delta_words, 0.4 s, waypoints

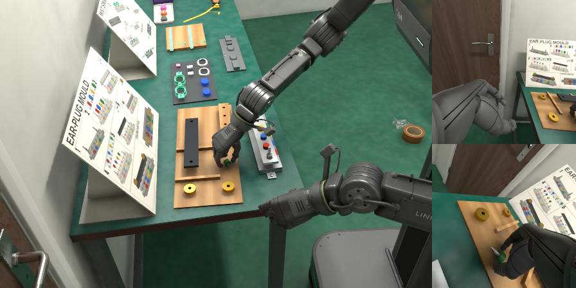R -26 793 821, -3 100 7, -89 0 -45, 14, tips 12 21 104, 13 58 105, 5 36 62, -8 34 55, -18 33 49. L 69 660 555, -29 73 61, 90 0 43, 18, tips 12 -18 104, 13 -61 106, 5 -36 62, -9 -33 55, -18 -33 50. Base. Camera 812, -5 66 75, 100 7 0

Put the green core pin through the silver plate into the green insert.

R left 2 away 2 tipnear 25 tipright 13 close 1t500500500i500499500m500500500r500500500l500500500 L right 0 open 1t500501500i500500500m500500500r500500499l500500500
